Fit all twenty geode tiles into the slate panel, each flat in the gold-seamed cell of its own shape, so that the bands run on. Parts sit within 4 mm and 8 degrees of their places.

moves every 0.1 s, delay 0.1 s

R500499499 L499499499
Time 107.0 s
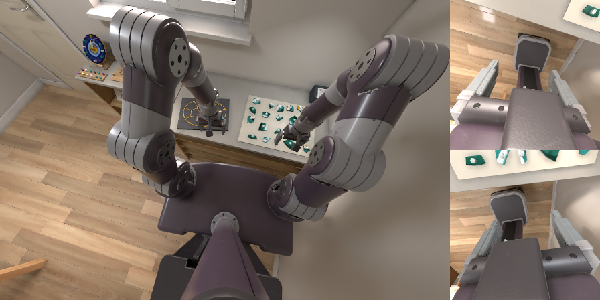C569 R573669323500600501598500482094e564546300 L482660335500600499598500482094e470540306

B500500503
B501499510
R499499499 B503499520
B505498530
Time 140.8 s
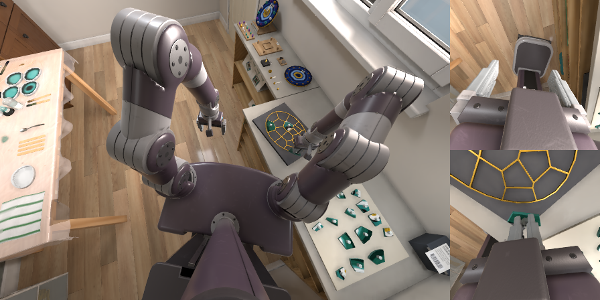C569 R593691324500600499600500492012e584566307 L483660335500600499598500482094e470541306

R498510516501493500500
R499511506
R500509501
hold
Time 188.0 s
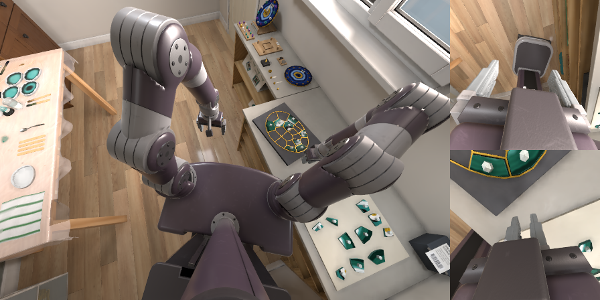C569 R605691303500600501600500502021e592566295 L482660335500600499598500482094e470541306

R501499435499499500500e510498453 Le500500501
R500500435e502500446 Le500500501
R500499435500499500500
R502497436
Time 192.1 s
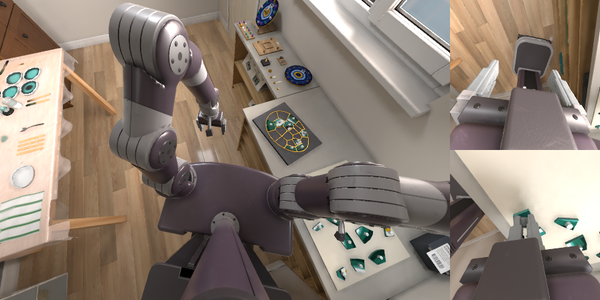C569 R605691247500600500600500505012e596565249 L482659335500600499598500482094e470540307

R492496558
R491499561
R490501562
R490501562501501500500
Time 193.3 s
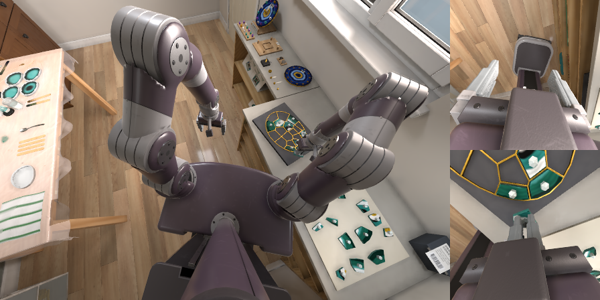C569 R597690322500600499600500502012e584567304 L482660335500600499598500482094e470540306

R495508535
R497509521
R499510509
R499509502
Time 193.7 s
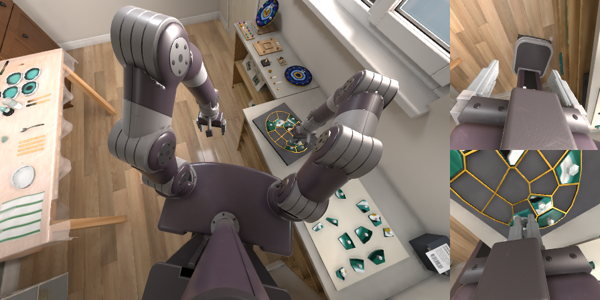C569 R595693337500600499600500502012e580573312 L482660335500600499598500482094e470540306

R499506499
hold
hold
hold
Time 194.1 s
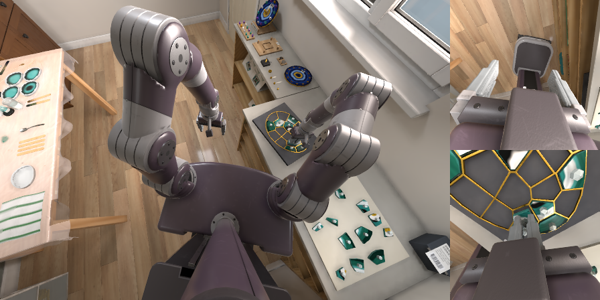C569 R595696338500600500600500502012e581576313 L482660335500600499598500482094e470540306

R499502499
R499505499
R499507499
R500507499
R500505499
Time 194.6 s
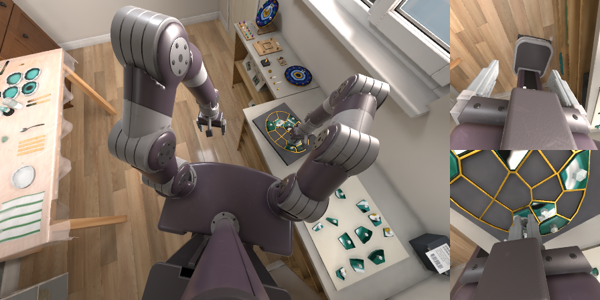C569 R595698338500600500600500502012e581577314 L482660335500600499598500482094e470540306

R499504499
R499502499
hold
hold
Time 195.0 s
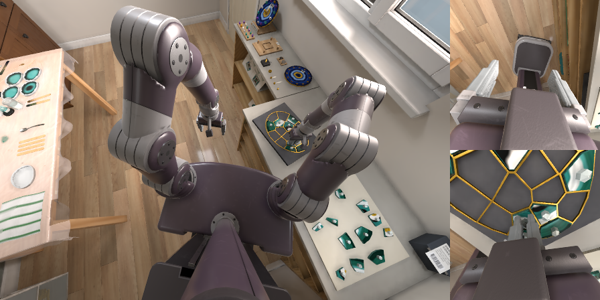C569 R595700338500600500600500502012e582579315 L482660335500600499598500482094e470540306

R500499499500501500510
R500499499500501500509
hold
hold
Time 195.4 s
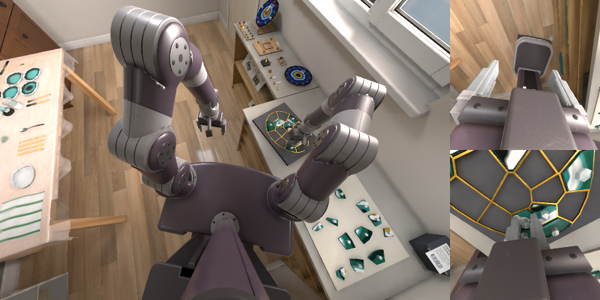C569 R595700338500600500600500501021e582579314 L482660335500600499598500482094e470540306

R499493500
R499482500
R501477497
R505481491500501500500
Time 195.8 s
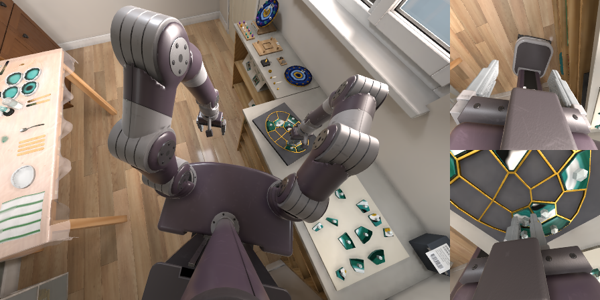C569 R595697338500600500600500501021e581576313 L482660335500600499598500482094e470540306

R513487481500503500500
R521491470500506500500
R529494461500508500500
R533497455499508500500
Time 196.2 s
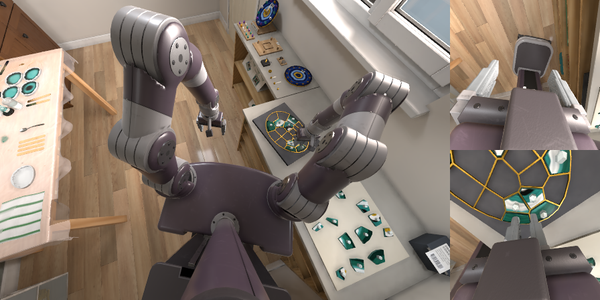C569 R600691331500600500600500497021e584570307 L482660335500600499598500482094e470540306

R535499452499509500500
R535500451500509499500
R535499452500509499500
R534499451499509499500
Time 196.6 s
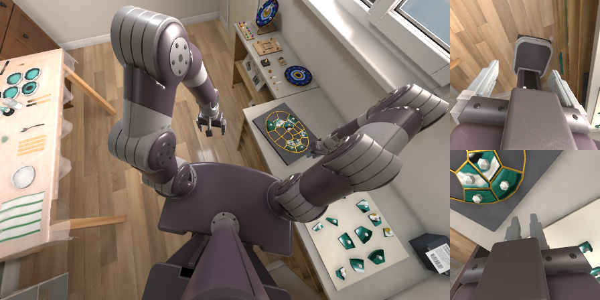C569 R614691312500600501599500484021e595569295 L482660335500600499598500482094e470540306

R535499452499509499500
R535499452499509500500
R536499451499510500500
R536500451499510499500
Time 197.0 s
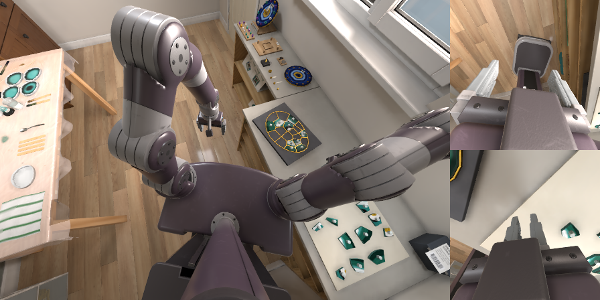C569 R629691292500600501596501472021e605569281 L482660335500600499598500482094e470541307

R534501453499509499500
R531505456499508499500
R526509464499506499500
R518513475499505499500
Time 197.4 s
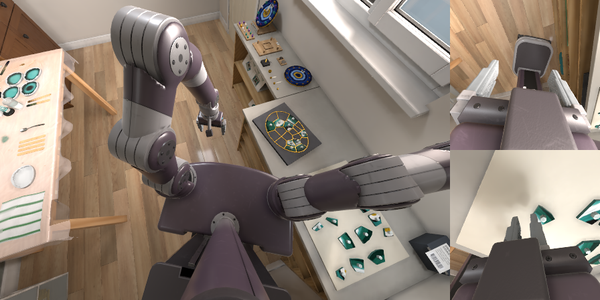C569 R643692273500600500591500459021e612573267 L482660335500600499598500482094e470540307

R510511486
R503506495
R500501499500500500500
hold
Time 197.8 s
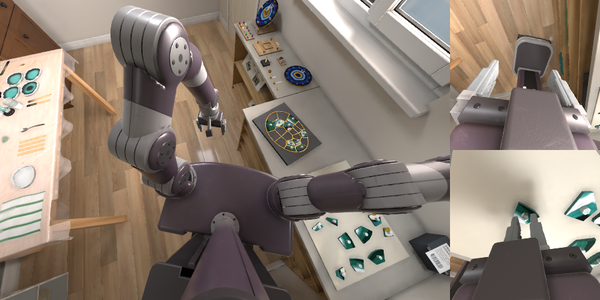C569 R648696266500600500589500455021e615577263 L482660335500600499598500482094e469540307

hold
hold
R498506500
R498513499
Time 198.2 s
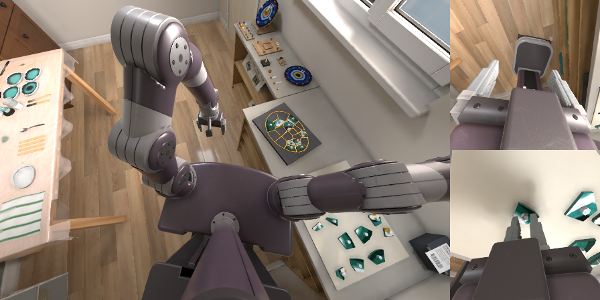C569 R649696266500600500589500455021e616578262 L482660335500600499598500482094e470540307

R498514499
R499510500
R499505500
hold
